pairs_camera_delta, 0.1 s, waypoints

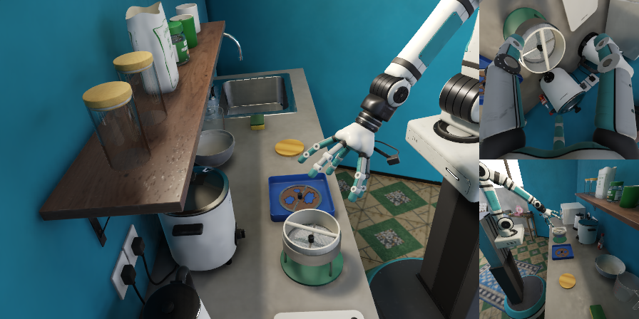R 233 47 918, -49 84 24, -87 -44 -22, 158, tips 0 -90 147, 86 -28 147, 53 73 147, -53 72 147, -85 -28 146. Camera 869, -12 -81 -57

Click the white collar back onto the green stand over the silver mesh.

done
